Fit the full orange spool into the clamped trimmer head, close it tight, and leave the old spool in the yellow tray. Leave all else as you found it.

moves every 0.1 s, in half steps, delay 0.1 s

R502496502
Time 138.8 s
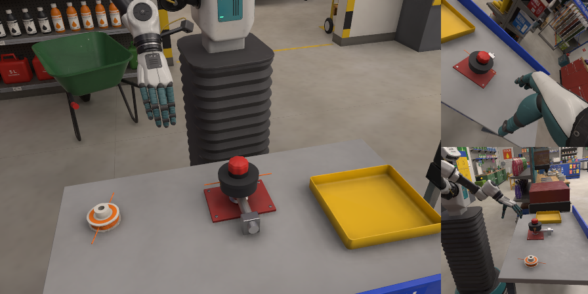C534 R459603449500600500527500404096t515488623i521606624m504606625r487607622l472604602e405511523

R502492502
R502478502e496486502
R502462502e498466502
R502446502e500452504
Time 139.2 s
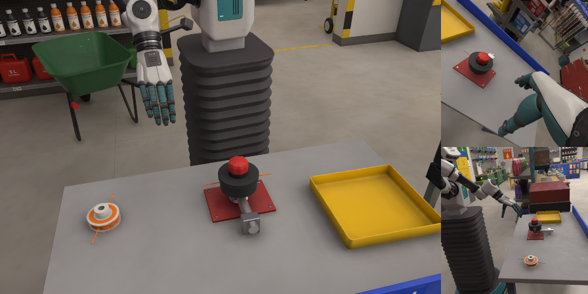C534 R459599448500600500527500404096t515488623i521606624m504606625r487607622l472604602e406507523

R502444504e500452504
R504448502e500454504
R504454500e498460500
R502460502e498462500
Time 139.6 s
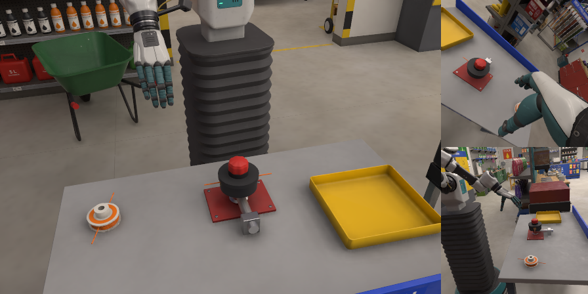C534 R459589449500600500527500404096t515488623i521606624m504606625r487607622l472604602e407497524

R502460502e496462500
R502458502e496462498
R502462500e496464496
R502472500e495472494
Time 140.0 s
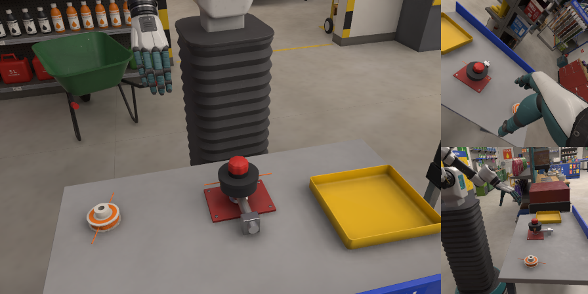C534 R459581449500600500527500404096t515488623i521606624m504606625r487607622l472604602e407490524

hold
R502496502
hold
hold
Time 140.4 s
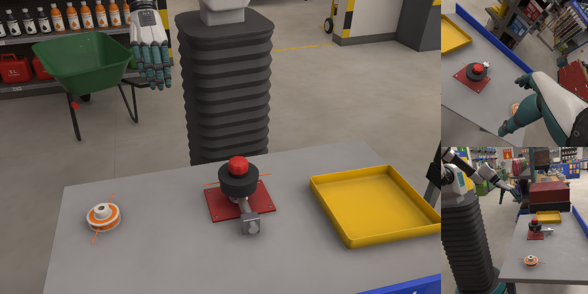C534 R459580449500600500527500404096t515488623i521606624m504606625r487607622l472604602e407486523

hold
hold
hold
Ri501500500r500489501l500498501
Ri502500500m501500500r500458494l502476507
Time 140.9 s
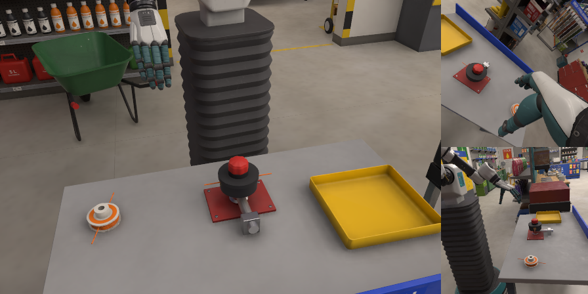C534 R459579449500600500527500404096t515488623i521606624m504606625r487606622l472604602e407486523

Ri502500500m502500500r502437467l506446496
Rm502500500r503449447l507439468
Rr502476456l505461455
Rr501496479l501489465
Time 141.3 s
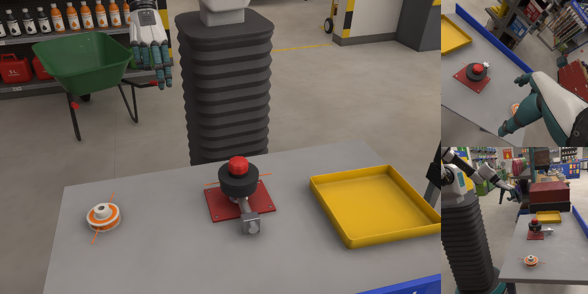C534 R459579449500600500527500404096t515488623i523606624m506606625r490539574l479538577e407486523

Rl500501484
Rr500500498l500501494
Rr500501496l501500497 B503503502
B511512505
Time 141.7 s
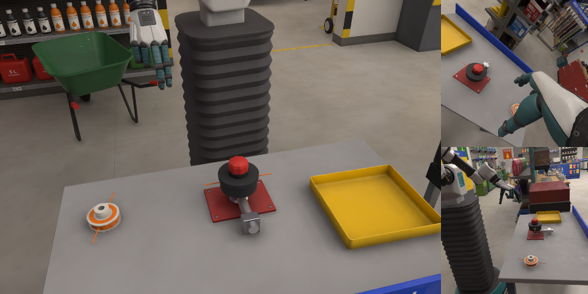C534 R459579448500600500527500404096t515488623i523606624m506606625r490539568l479539561e408486522

Rr500500498 B521523510
Rr500500499 B530533515
B536540519
R513500493 B540545520
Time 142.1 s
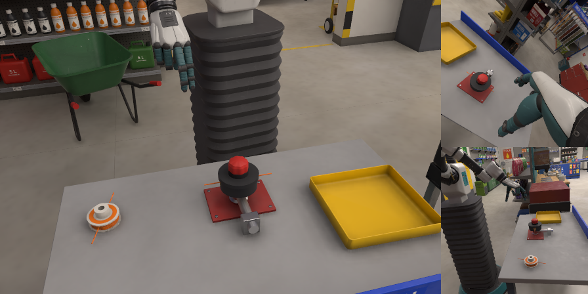C534 R480579440500600500531500405096t515488623i523606624m506606625r490540566l479539560e428485511

B539544520
B535540518
B528532515
B520522510
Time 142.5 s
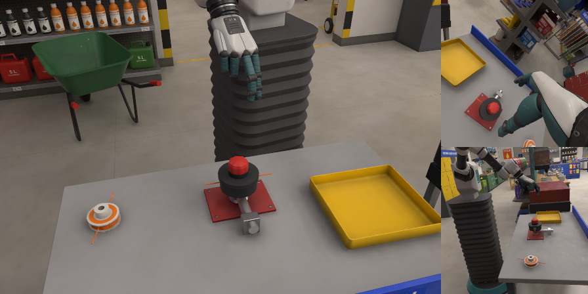C534 R510579428500600501536501407096t515488623i523606624m506606625r490540566l479539560e449486498

B509510505
hold
hold
hold
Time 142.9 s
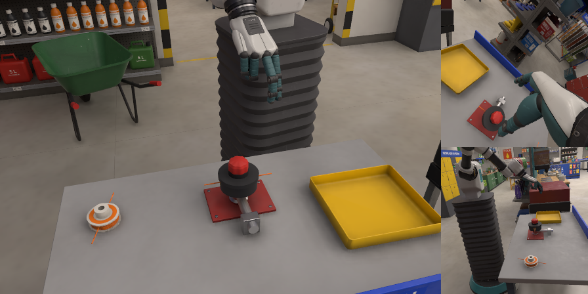C534 R513579428500600500537500407096t515488623i523606624m506606625r490540566l479539560e452487497

hold
hold
hold
hold
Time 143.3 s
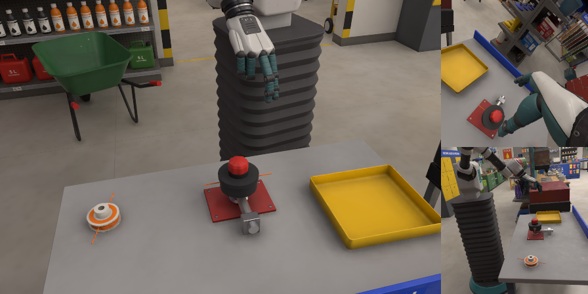C534 R514579428500600500537500407096t515488623i523606624m506606625r490540566l479539560e454485496

hold
hold
hold
hold
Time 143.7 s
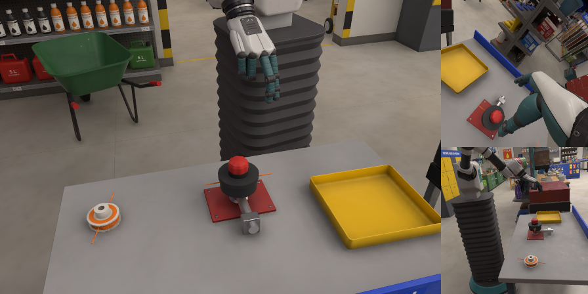C534 R513579427500600500537500407096t515488623i523606624m506606625r490540566l479539560e454486496

hold
R502496500
R498496500498502498500
R493496497497504495500
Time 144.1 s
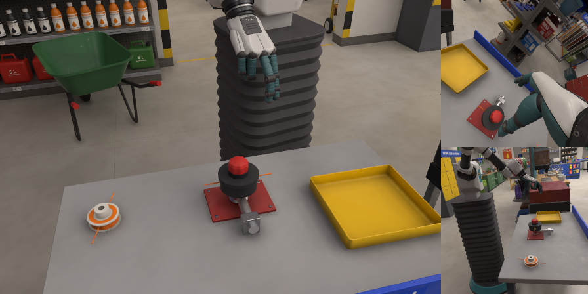C534 R513579427501600500536500407096t515488623i523606624m506606625r490540566l479539560e453486496

R491496496497506493500
R489494496497506493500
R487492495498506491500
R485494495496508491500
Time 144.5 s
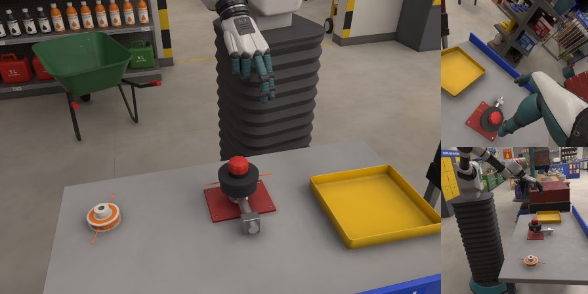C534 R510579426506600498532496405096t515488623i523606624m506606625r490540566l479539560e447491498

R483494493496510489500
R483496493496510489500
R481496492496510487500
R479498492495512485500
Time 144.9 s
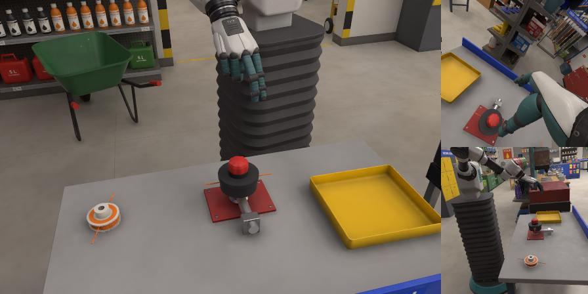C534 R507578424514599494525491404096t515488623i523606624m506606625r490540566l479539560e439499500

R479500492495512485500
R479500492495514485500
R479502492495514483500
R479506494495516483500
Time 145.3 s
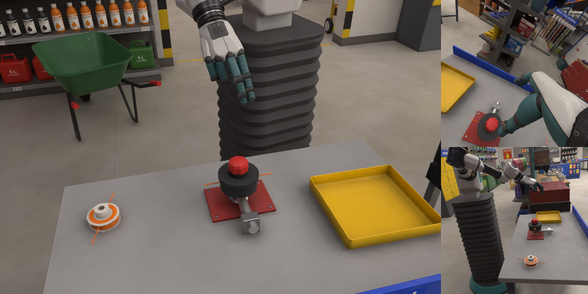C534 R502579422525596489514485402096t515488623i523606624m506606625r490540566l479539560e430513505

R479508494495516483500
R483510495497516481500
R485512495498516479500
R487514495498518479500
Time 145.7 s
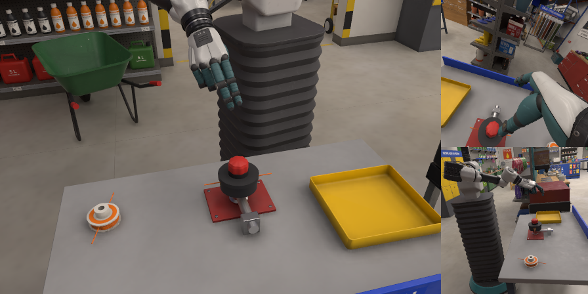C534 R498581420536592483500482402096t515488623i523606624m506606625r490540566l479539560e424531510

R491516496495518481500
R491518494497518481500
R491520494497518483500e507606526
R489522492496518487500e518610526
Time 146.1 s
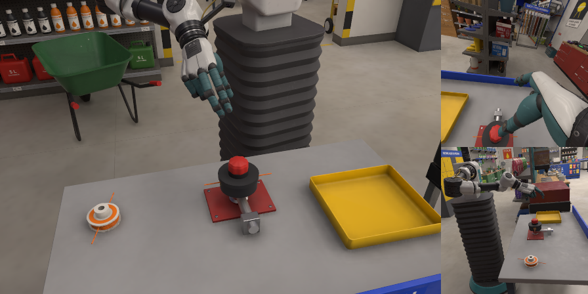C534 R495585419546586476485481403096t515488623i523606624m506606625r490540566l479539560e423551515

R490522490495516493500
R486524487494516499500
R484524487495516505500
R482526487498516510500
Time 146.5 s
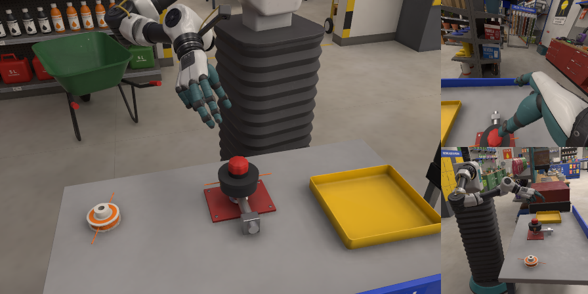C534 R492590416544584468474478406096t515488623i523606624m506606625r490540566l479539560e430573519

R484528487499514516500
R486530489502512521500
R489530492504510523500
R494530497508508524500
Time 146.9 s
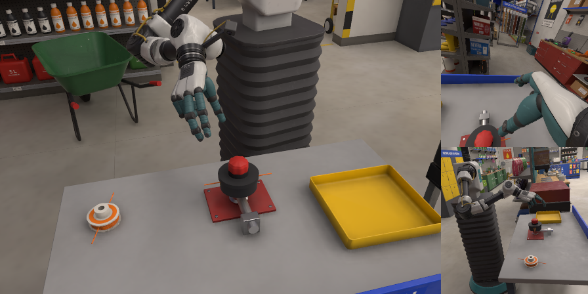C534 R488596414530589466469475408096t515488623i523606624m506606625r490540566l479539560e444590519

R502532500512504523500
R509530504514502521500
R515528507515500519500
R522524510515500519500
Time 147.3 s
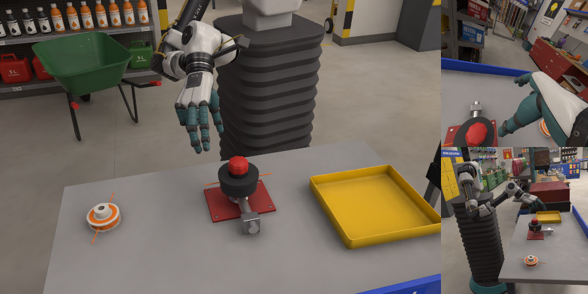C534 R488604415516595474470480407096t515488623i523606624m506606625r490540566l479539560e459600516

R526520513517498517500
R530518514518496513500
R532514514516494511500
R534512516515494509500
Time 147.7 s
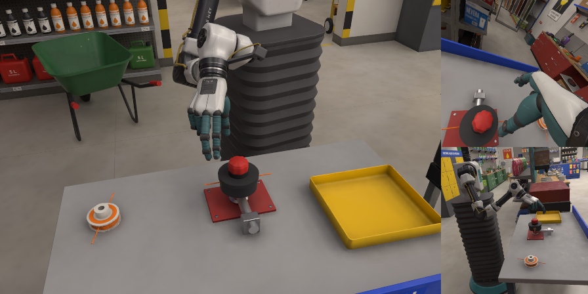C534 R493608417507599486474488404096t515488623i523606624m506606625r490540566l479539560e475605513

R532508516515494509500
R530504516513494506500
R526502513511494506500
R524502513509494504500
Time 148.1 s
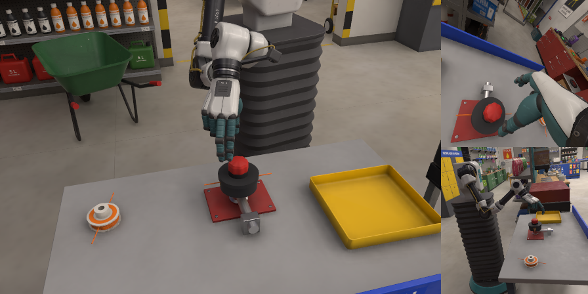C534 R499610421502600496479496402096t515488623i523606624m506606625r490540566l479539560e485607511

R521500510507494503500
R515498509506496503500
R509498506
hold
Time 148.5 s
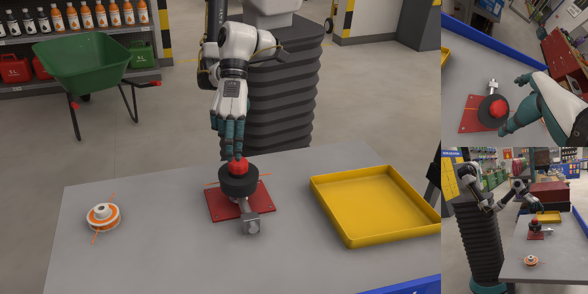C534 R502611422500600500482500402096t515488623i523606624m506606625r490540566l479539560e490607510

hold
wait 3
R503494505
hold
R504494503
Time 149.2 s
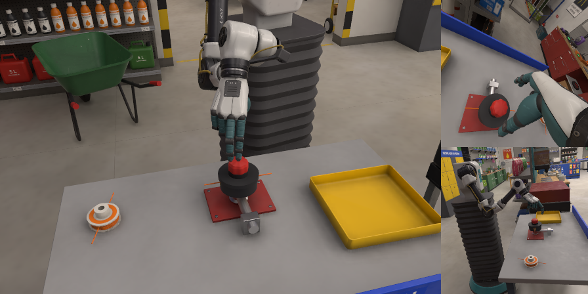C534 R502610422500600500482500402096t515488623i523606624m506606625r490540566l479539560e490607510

hold
hold
hold
R502504502500514500500t500511501i500485501m500488500
R501512504500530500500
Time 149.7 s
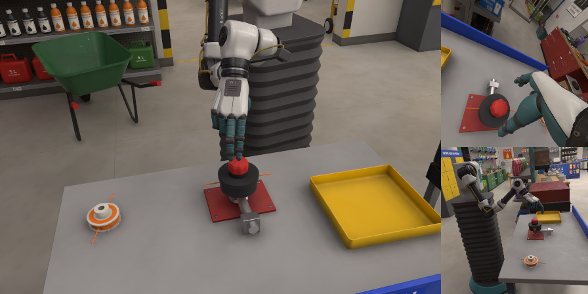C534 R502611422500600500479500402096t515490624i523602625m506604625r490540566l479539560e491607510

R503516505500538500500t500513501i501487500m500488500
R503514505500540500500t500512500i501491500m500488500
R502514502500540500500t500505500i500495500m500490500
R500516502500540500500t500505500i500496500m500495500
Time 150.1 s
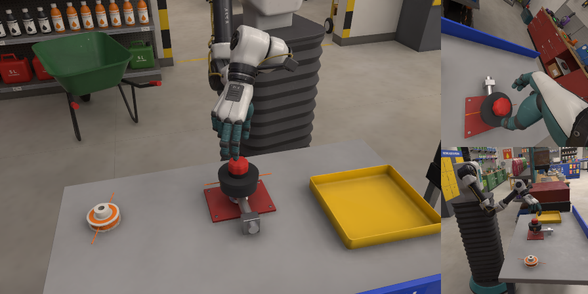C534 R502614423501600500453500412066t515505624i524586626m506587625r490540566l479539560e500608511

R499516504500540502500t500505500i500498500m500498500l500500499
R501516504500538502500t501524498i499489499m500490498r500501498l500500498
R501514504500538500500t500507500i500496500m500496500r500501500l500500499
R502514502500538500500t500496500i500502500m500501500r500500501l500500501
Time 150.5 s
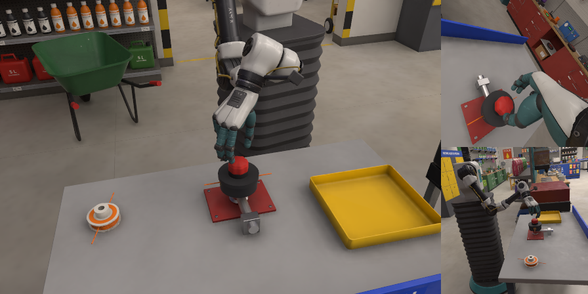C534 R502618423500600500430500428043t516521624i523578625m506579624r490540565l479539559e506607511

R500514502500540500500r500500501l500500501
R502516502500540500500i500504500
R501516504500538500500
R502514502500538500500
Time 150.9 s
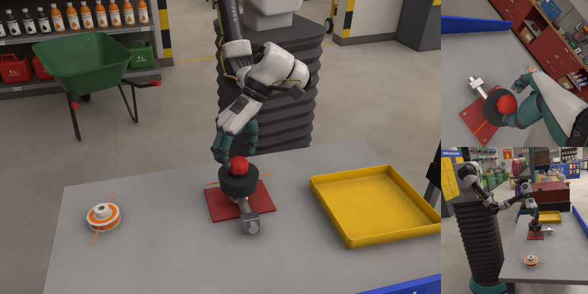C534 R502622423500600500413500451059t515509624i524584625m506584625r490540566l479539560e510605508

R500514502500538500500
R500514502500538500500
R501514504500538500500
R501516504500538500500
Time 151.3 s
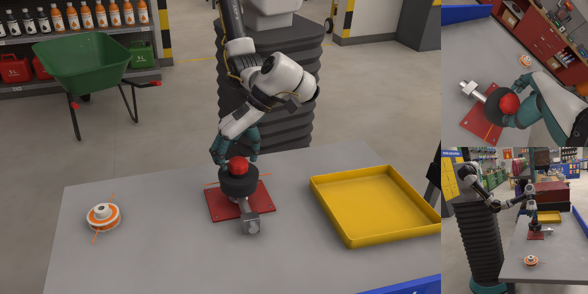C534 R502626423500600500403500476060t515509624i524584625m506584625r490540566l479539560e512603504

R502514502500536500500
R502510502500532500500
R502504502500520500500
hold
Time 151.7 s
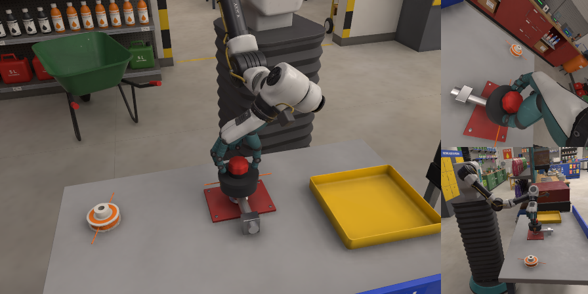C534 R502629423500600500400500498060t515509624i524584625m506584625r490540566l479539560e514600501

hold
hold
Rt500506500i500495500m500495500
hold
R501496504t500506500i500495500m500495500
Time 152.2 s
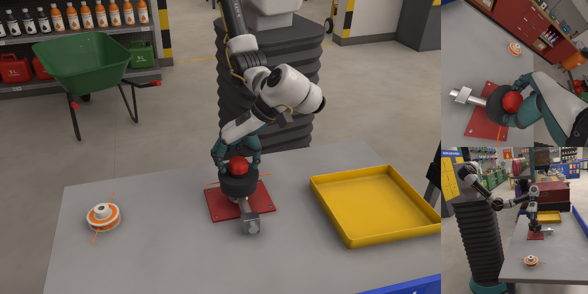C534 R502629423500600500400500498052t515513624i524580625m506580625r490540566l479539560e514600501

Rt500504500i500495500m500495500
Rt500504500i500495500m500495500
Rt500504500i500495500m500495500
Rt500504500i500495500m500495500
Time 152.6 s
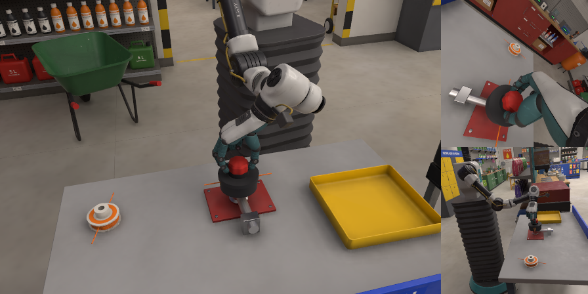C534 R502629423500600500400500498042t515518625i524574626m506575625r490540566l479539560e514600501

Rt500501500i500499500m501500500
Rt500507499i500497499m500497499r500500499l500500499
Rt500509499i500496499m500496499r500500498
Rl500501498
Rt500508499i499495500m500495499
R501498504t501509499r500500499
Rm500495499r500500499l501500499
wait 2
R501498504500498500500t500511498i499494499m500495499r500500499
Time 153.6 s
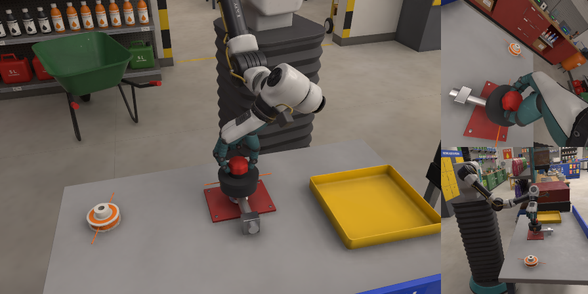C534 R502629423500600500400500498039t515519625i524574626m506574625r490540563l479540557e514600501

Rt501513498i499492499m500493499
R502498502500494500500t501514497i499492498
R502498502500490500500t500515497i499491498m500492498r500501499l500500499
R504498503500476500500t500517496
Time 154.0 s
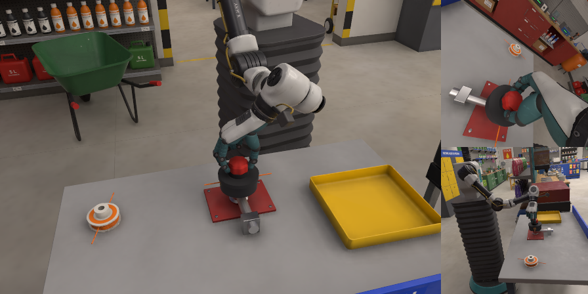C534 R502629424500600500400500495038t516519625i524573625m506573625r490540563l479540557e513601502

R502498502500458500500
R502498502500434498500t498519496i499490498m500491498
R502500502500408498500
R502500502498388498500t492520495i499489498m500490497r500500499
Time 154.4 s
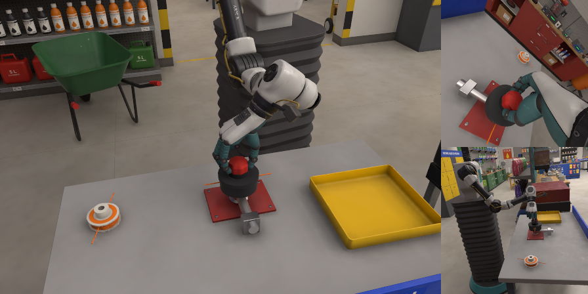C534 R502629423500600501408500461037t523521624i523572625m505573625r490541562l479540556e509606510

R501500504498382498500t488521495m501489497
R501500504500380500500t487522494l500500499
R501500506500380500500
R499500504500382500500t493525493i499489498m501487497
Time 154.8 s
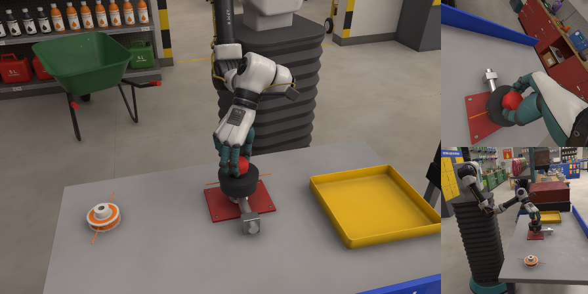C534 R503629423499600500465500406036t518521625i524571625m505573625r490541561l479540555e492611519

R497500504500388498500
R497500504500392498500t495527492i498489497m501486496r499500499
R498500502502394498500
R498500502502392500500t496529491i497488497m501484495l500501499
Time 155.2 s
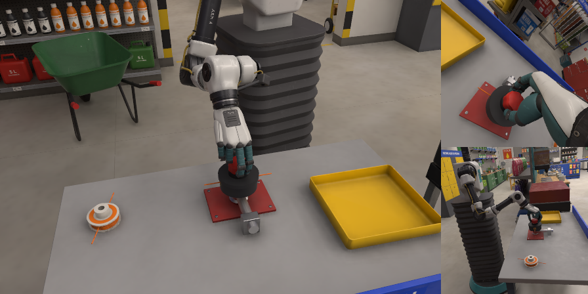C534 R502629424500600499541500409036t517521625i525571625m505574625r490541561l478540555e467604517

R498500500502392500500
R498500500502390498500t496531490i497487497m501483495r500501499
R498500500502388498500
R498500498502386500500t496533488i497485496
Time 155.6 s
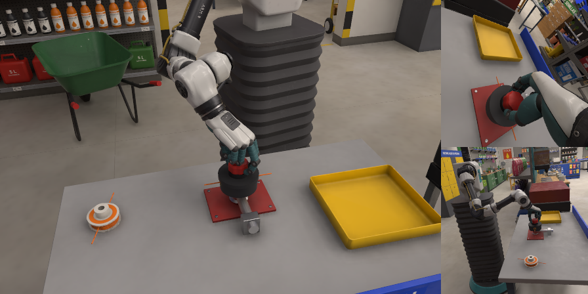C534 R502628424500600499592500462036t516521625i525571625m505573625r490541560l478541554e463595505

R500500498502386500500t496534488m501481494
R502500498502388500500
R502500498502420500500t496535487i497483495m502481493r500500499l501500499
R504498499502462502500t497536487m501480493
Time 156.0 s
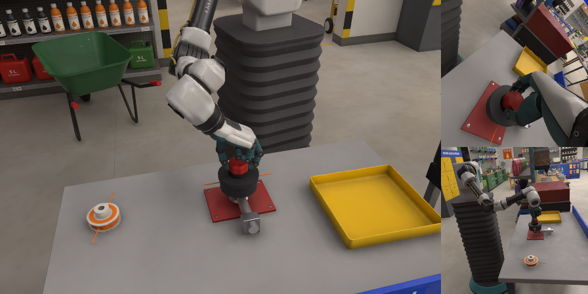C534 R502628424501600499596499529036t516521624i525571625m504574625r490542560l478541554e475590492

Rt497537486i497482495m501479492
Rt496538485m501478492
Rt497539484i496481494
Rt497525493i497489497m501486496
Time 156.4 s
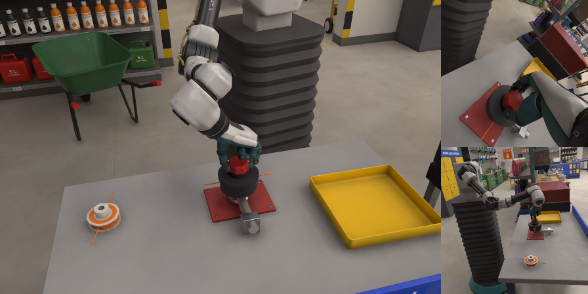C534 R502628424501600500590499544036t516521624i525571625m504574625r490542559l479541553e479588488

R506498501500500502500t500504500i499498500m500497500
R506500499500504502500t500498500i500502500m500502500
R504500499500508500500t500497500i500504500m500504500
R504500501500524500500t499493499i500508500m500509500r500500501l500500501
